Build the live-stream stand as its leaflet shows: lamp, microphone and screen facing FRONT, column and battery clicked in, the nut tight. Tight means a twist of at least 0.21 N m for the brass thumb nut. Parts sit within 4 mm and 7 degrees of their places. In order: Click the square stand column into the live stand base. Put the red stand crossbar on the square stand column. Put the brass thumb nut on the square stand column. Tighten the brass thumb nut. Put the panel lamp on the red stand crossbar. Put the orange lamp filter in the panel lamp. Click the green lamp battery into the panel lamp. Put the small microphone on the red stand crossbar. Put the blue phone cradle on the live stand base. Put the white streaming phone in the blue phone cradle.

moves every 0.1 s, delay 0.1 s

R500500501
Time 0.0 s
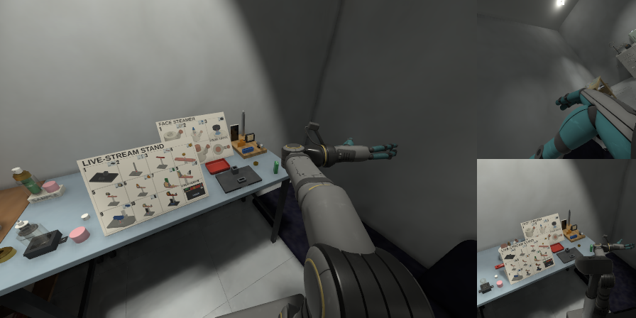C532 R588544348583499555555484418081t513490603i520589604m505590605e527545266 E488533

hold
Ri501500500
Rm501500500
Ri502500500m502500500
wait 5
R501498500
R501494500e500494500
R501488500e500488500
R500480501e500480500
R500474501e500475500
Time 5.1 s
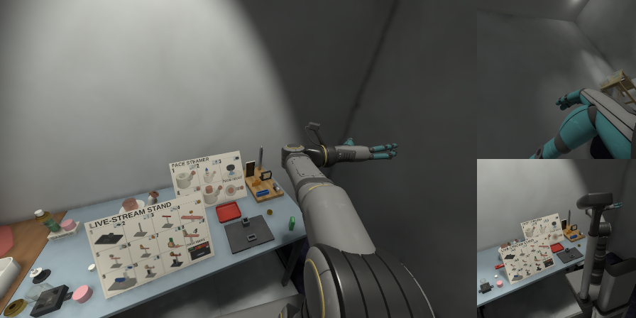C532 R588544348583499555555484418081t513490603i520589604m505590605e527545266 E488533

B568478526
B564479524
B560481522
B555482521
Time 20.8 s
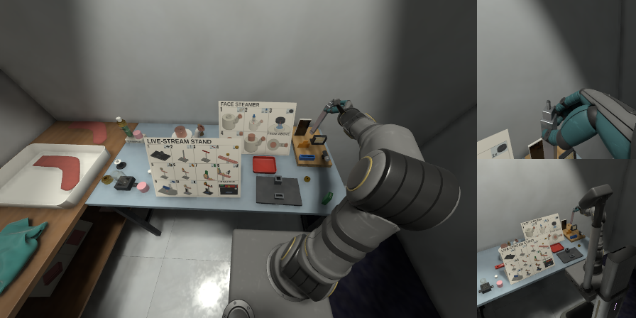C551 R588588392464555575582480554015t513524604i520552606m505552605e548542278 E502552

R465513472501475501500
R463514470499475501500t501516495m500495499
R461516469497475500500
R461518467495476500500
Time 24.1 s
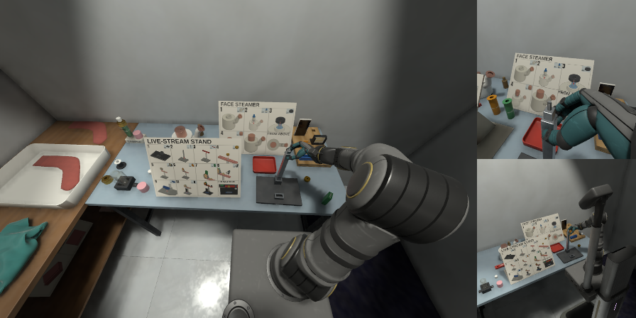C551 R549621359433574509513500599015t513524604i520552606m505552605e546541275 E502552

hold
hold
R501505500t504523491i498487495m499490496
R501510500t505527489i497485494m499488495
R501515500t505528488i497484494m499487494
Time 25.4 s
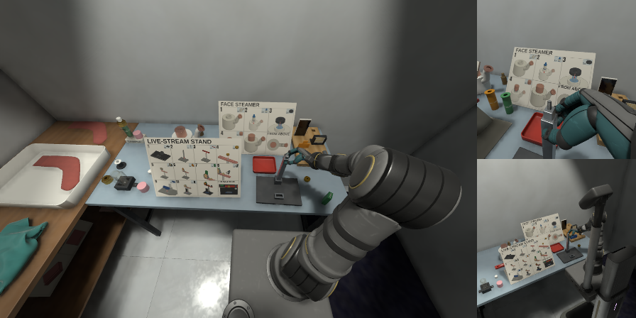C551 R549629359433574509513499599014t514525604i520551606m504552605e550542280 E502552

R500511500
R500511501
R499509500
R499506501
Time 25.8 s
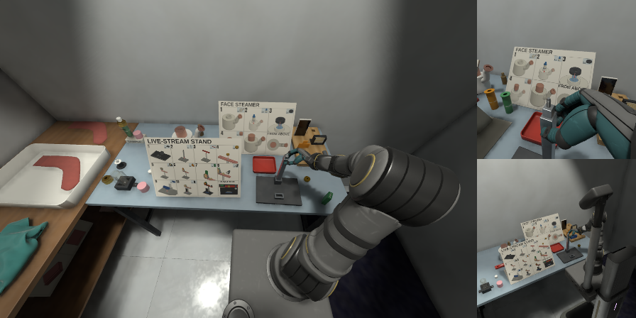C551 R549630359433574509513499599014t517525604i520552606m504552605e551543281 E502552

R499502500
R499499501
R499496500
R499494500
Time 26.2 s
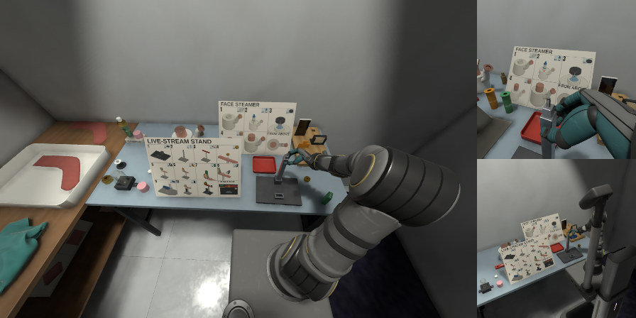C551 R549630359433574509513499599014t517525604i520552606m504552605e551543280 E502552

R499493500
hold
R500494500
hold
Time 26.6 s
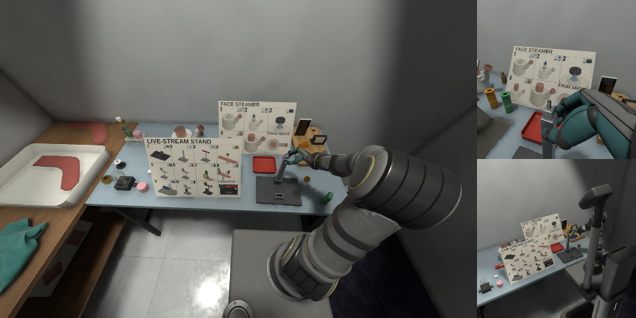C551 R549629358434574509513500599014t514525604i519552606m504552605e550542279 E502552

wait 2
R501498500t504522492i499487495m501490495
R501499499t501508498i500496499m500496499
R501500499t500499500i500501500m500501500
Ri499502500m499502500
R500500499t500499500i499502500m500502500
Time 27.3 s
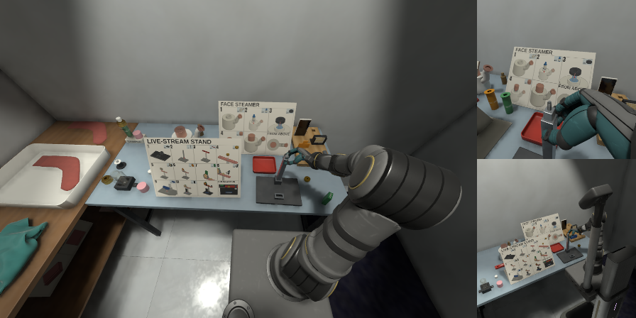C551 R549629358433574509513500599017t513524604i520552606m504553605e550542279 E502552

R501499499t500498500i499502500m500502500
R506494499t500495500i500506500m500505500
R512488498t500493500i500509499m500509500
R519480498i501507499m501507500
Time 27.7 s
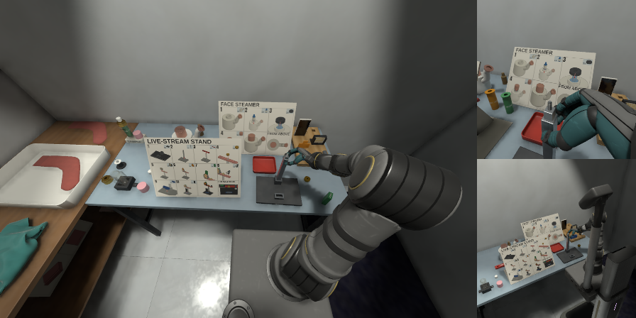C551 R549629358433574509513500599021t513522604i519555606m504556606e550542279 E502552

R523474497t500499500i501501500m501501500
R526471497t500496500i501504500m501503500
R526470498499499498500t500491500i500508500m501508500
R522471501499499492500
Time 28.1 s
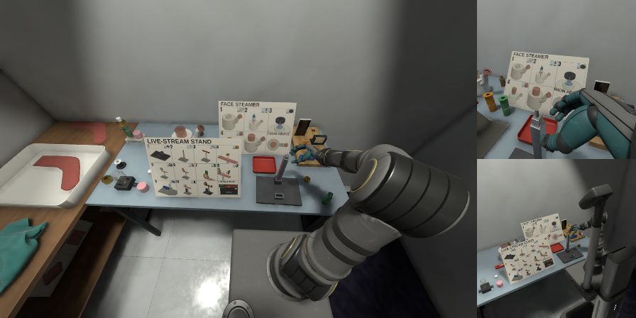C551 R555621357434574509513500599033t513517604i520562606m505562606e549541276 E502552

R516473506498499485500t500494500
R506475513498499480500i500502500
R499476518497499477500
R490478524497498476500
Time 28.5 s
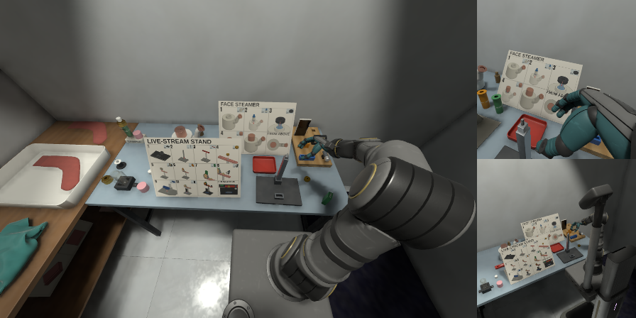C551 R561614358441580507512500599049t512508604i520570605m505570606e546540273 E502552

R484479527497498475500
R477481531498498475500
R472483533499499475500
R467485534499499476500
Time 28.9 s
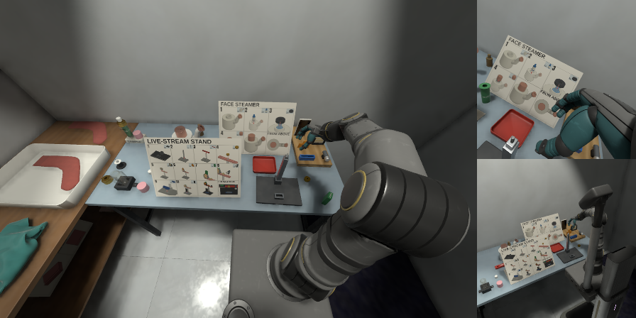C551 R558607366466594502510501599050t512508604i520570605m505570606e542539271 E502552

R463487535499498476500
R459490535499498476500
R456492534499498475500
R455495533499499475500
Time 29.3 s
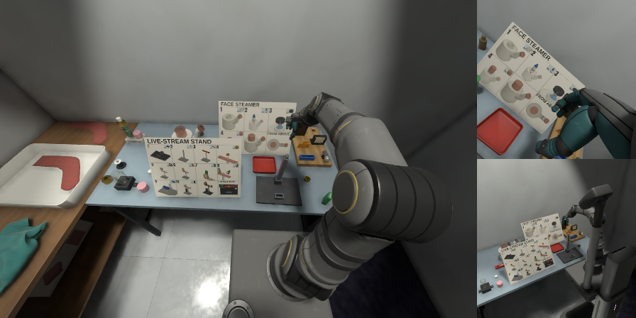C551 R548603376492600499508501600050t512508604i520570605m505570606e540540275 E502552

R455497531499499475500
R456499528500499475500
R458502526500499475500
R459504523500499475500
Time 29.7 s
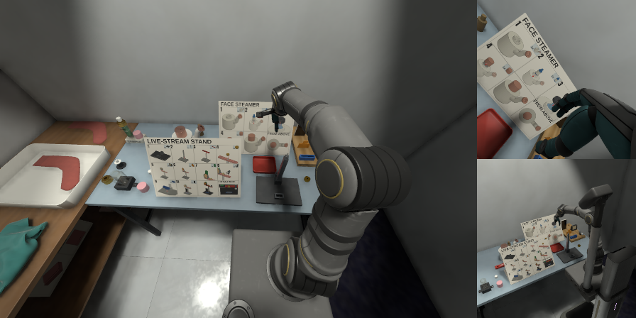C551 R536602385516599497507502600050t512508604i520570605m505570606e538542284 E502552

R461505521500498475500
R465505517500498478500
R472505513500499482500
R482503508
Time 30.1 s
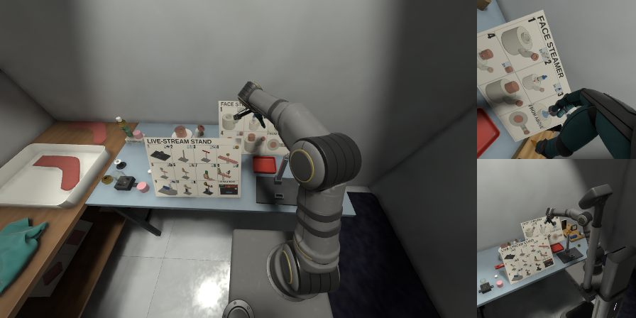C551 R523603393544590497505501600050t512508604i520570605m505570606e531548296 E502552

R491502504500500494500
hold
hold
hold
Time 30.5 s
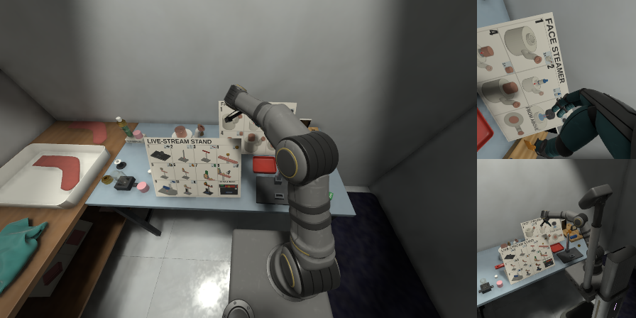C551 R518604395553585497505500600050t512508604i520570605m505570606e527551300 E502552

hold
B500504500
B500511500
B500520500
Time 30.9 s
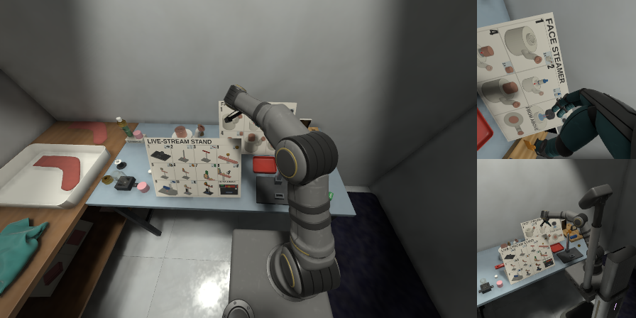C551 R518604395553585497505500600050t512508604i520570605m505570606e527551300 E502552

B501528500
B501536500
B501544501
B500551501
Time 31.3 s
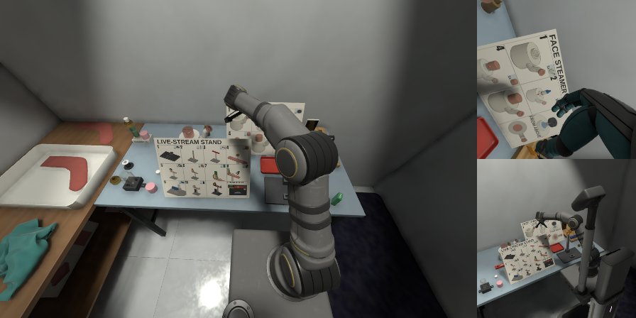C551 R518604395553585497505500600050t512508604i520570605m505570606e529551299 E502552

B501557501
B501562500
B501566500
B501570501
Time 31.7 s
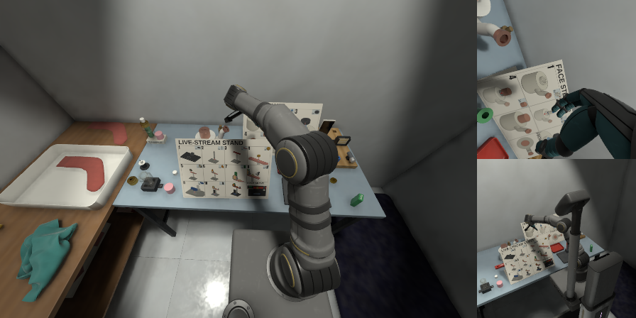C551 R518604395553585497505500600050t512508604i520570605m505570606e531551299 E502552

B501572501
B501574501
B501575500
B502575500
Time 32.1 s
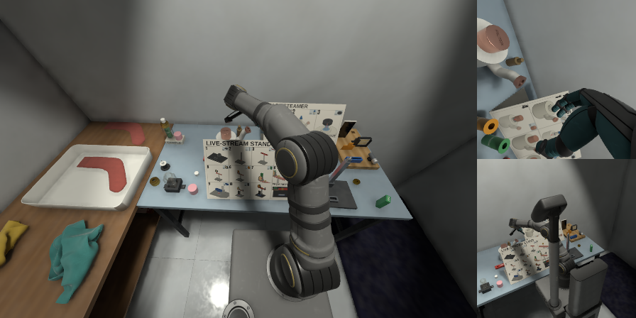C551 R518604395553585497505500600050t512508604i520570605m505570606e531551299 E502552

B502573501
B501571501
B501568501
B501563501
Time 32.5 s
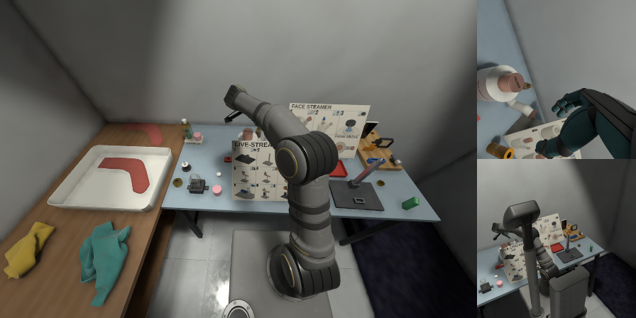C551 R518604395553585497505500600050t512508604i520570605m505570606e531551299 E502552

B501558501
B501553500
R502499500 B501546500
B500539500
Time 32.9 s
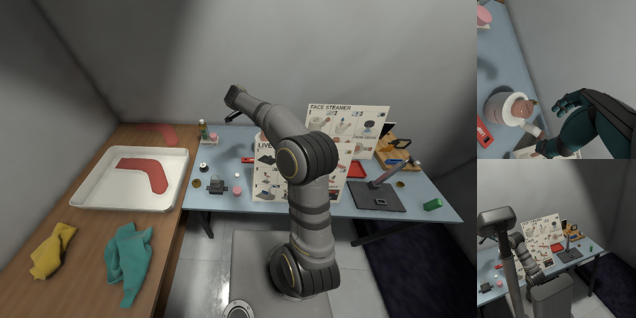C551 R518604395553585497505500600050t512508604i520570605m505570606e530551299 E502552

B500531500
B500523500
B501514500
hold
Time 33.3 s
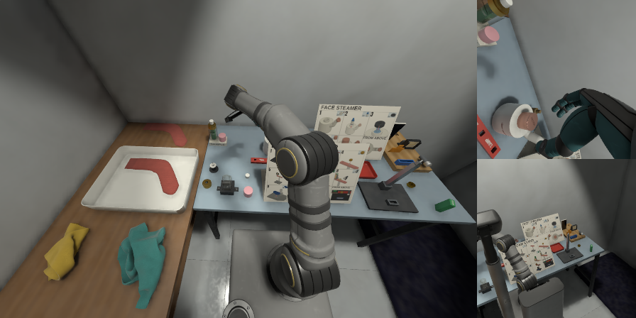C551 R519604395553585497505500600050t512508604i520570605m505570606e529551299 E502552

hold
hold
hold
hold
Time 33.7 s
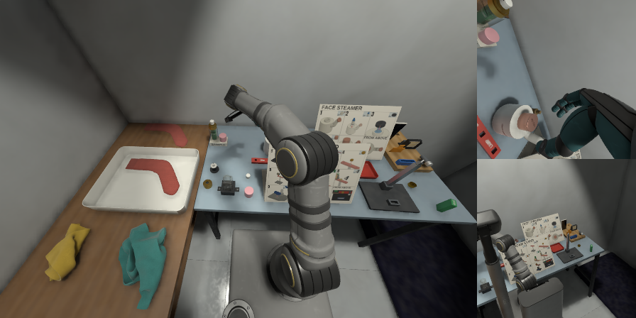C551 R518604395553585497505500600050t512508604i520570605m505570606e527551300 E502552

hold
hold
R503507500
R505517500
R508532500
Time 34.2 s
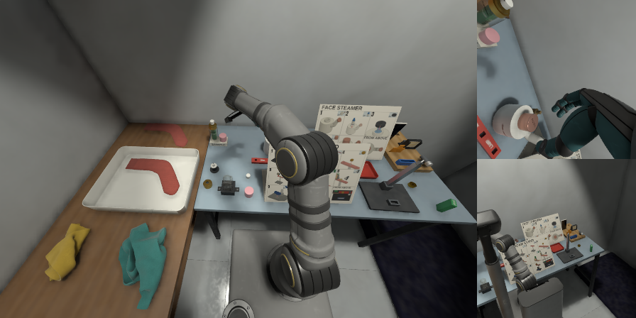C551 R518605395553585497505500600050t512508604i520570605m505570606e527551300 E502552

R510544500
R513555499
R514562499
R515566498
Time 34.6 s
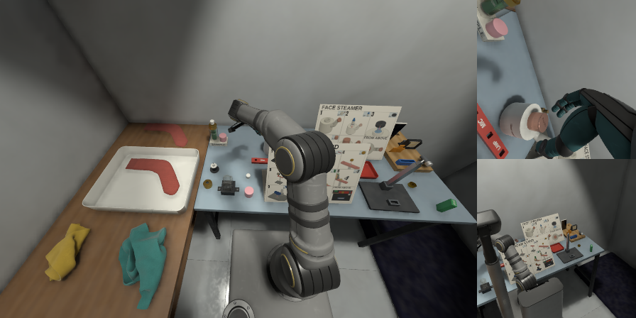C551 R522619395553585497505500600050t512508604i520570605m505570606e527552301 E502552

R515567498
R515564499
R516561499
R515557500
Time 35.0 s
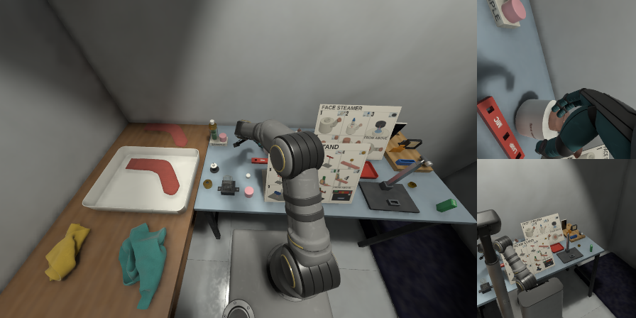C551 R526639395553585497505500600050t512508604i520570605m505570606e526557306 E502552

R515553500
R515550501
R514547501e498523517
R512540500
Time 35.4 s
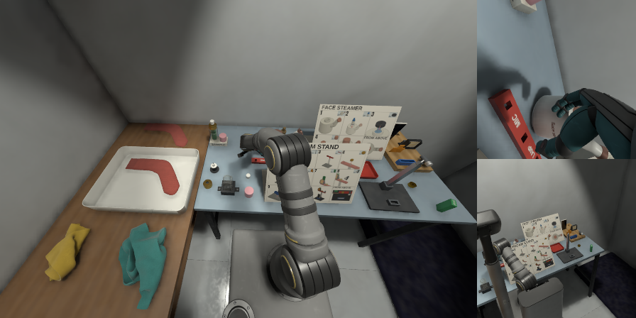C551 R531657395553585497505501600050t512508604i520570605m505570606e524563312 E502552

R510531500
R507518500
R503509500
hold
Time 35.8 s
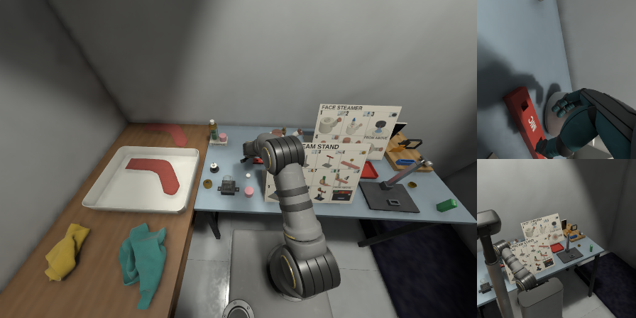C551 R533666395553585497505501600050t512508604i520570605m505570606e524569316 E502552

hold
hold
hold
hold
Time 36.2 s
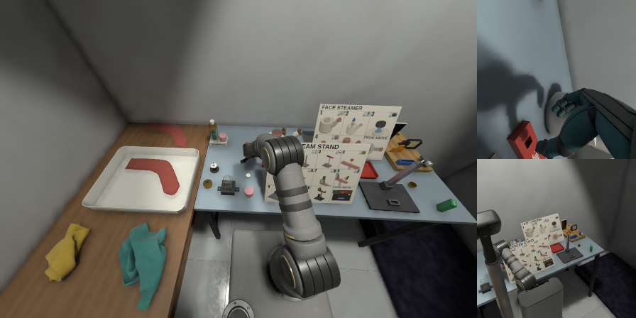C551 R533666395553585497505500600050t512508604i520570605m505570606e524570316 E502552

R501501494500501501500t500501500
R501504489501502501500t500503500i500498500m500498500
R500509486501502502500t500504500m500498499
R500514486t500502500m500498500
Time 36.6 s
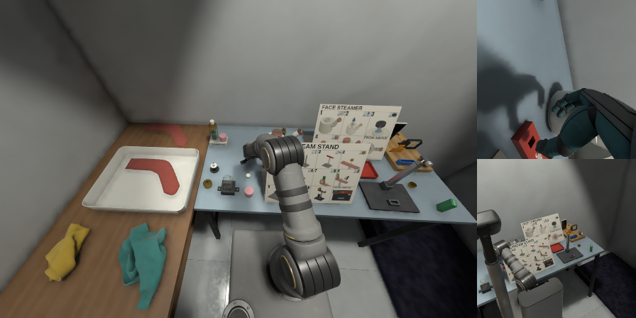C551 R533667393552585497506500600049t513509604i520570605m505570606e523569316 E502552

R500517490500501501500t500501500m500499500
R500519494t500506500i500497500m500497500
R500516498t500505500i500495500m500495500
R501513499i500495500m500495500
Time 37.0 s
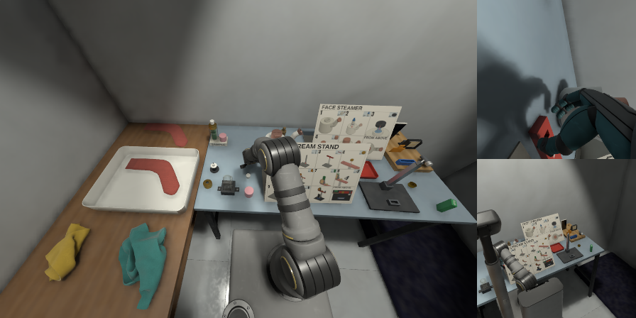C551 R533672390552586496507500600042t513513605i520567605m505567605e522570316 E502552

R501508500t500499500i500495500m500495500
Ri500495500m500495500
Rt500498500i500495500m500495500
Ri500494500m500495500
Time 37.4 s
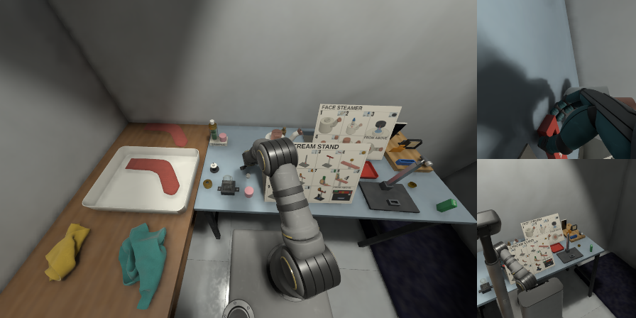C551 R533675390552586497507500600036t512514605i520563606m505561605e521572317 E502552

Ri500494500m500495500
Ri500494500m500495500
Ri501493500m500495500
R500502499i501493500m500500499
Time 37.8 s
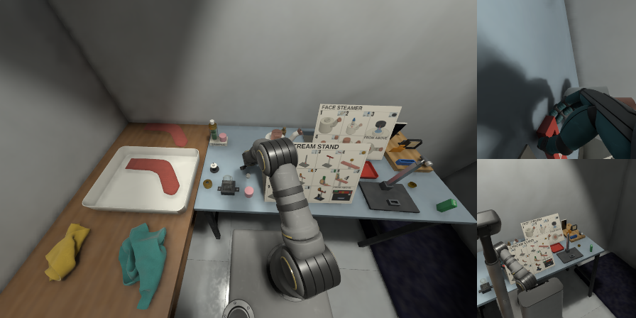C551 R533675390551586497507499600032t512513605i519558606m505556606e521572317 E502552

R494502500i500492499
R485502501i500491499m500501500
R475502503t500504500i500496499
R466501505t501511499i500497499m500497500
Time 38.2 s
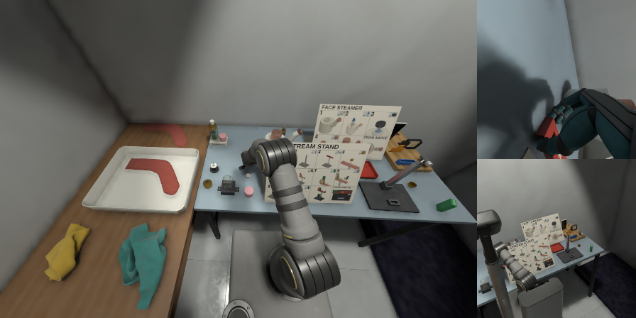C551 R531675390552586497508499600031t512510605i520551606m505556605e520573317 E502552

R461501507t502517498i500496498m500494498
R459501507t502519497i499494498m500494498
R459501507t502516497i499492497
R460501507t501517497i499490497m499494498
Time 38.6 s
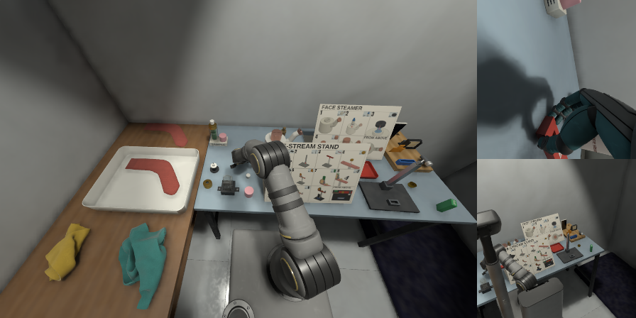C551 R519675393552586497508499600027t512513605i520553606m506554605e517576318 E502552

R465501506
R472501505
R482501503
hold
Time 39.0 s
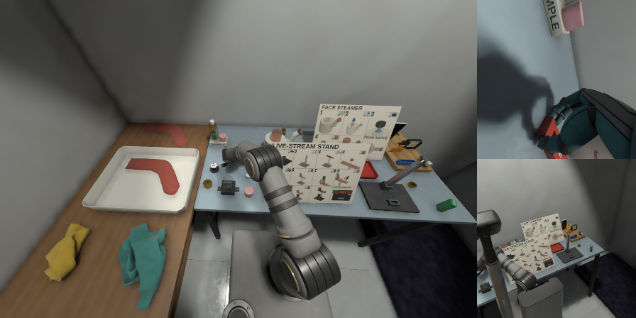C551 R509675395552586496508500600027t512513605i520552606m505553605e513580318 E502552

hold
hold
hold
R500501498t502513498i499493498m500496498
R500500497t501504500i500498500m500498500
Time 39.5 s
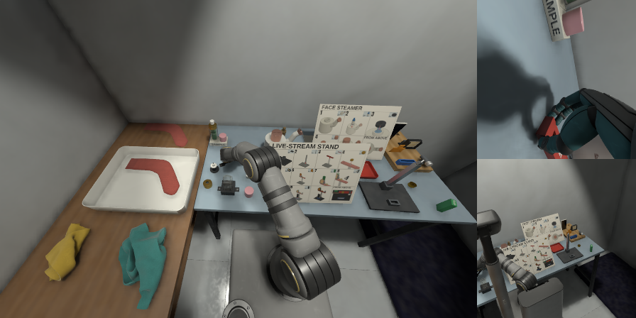C551 R507675395552586497508499600027t512513605i520552606m505553605e512581319 E502552

R500500496t500499500i500501500m500501500
R500500496t500499500i500501500m500501500
R500499497t500498500i500502500m500502500
R501498498t500498500i500502500m500502500
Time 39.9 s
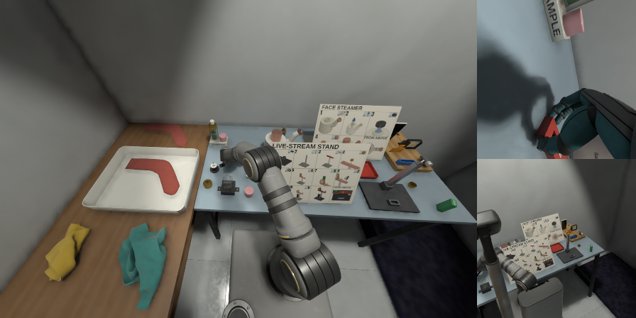C551 R507675394552586497507499600031t512512605i520554606m505555605e512581318 E502552

R505492499t500495500i500507500m500507500
R512486499500500501500t500492500i500516499m500514500
R525484499500500502500t501494500m500513500
R538487499500500503500t501499499i500509499
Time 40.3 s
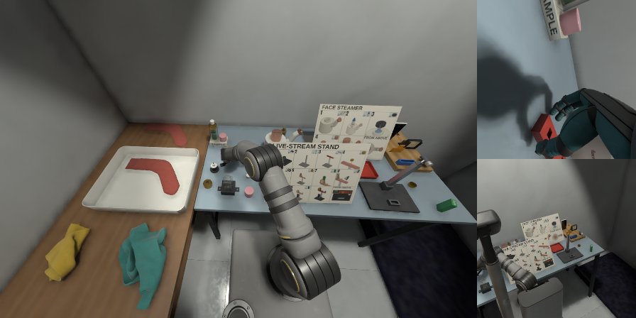C551 R509672393551586497507500600047t512506605i520565606m505565606e513579317 E502552

R548491499500499504500t501503500e525477497
R552494498500499505500
R547496498500499504500t500502500
R538497498500499504500
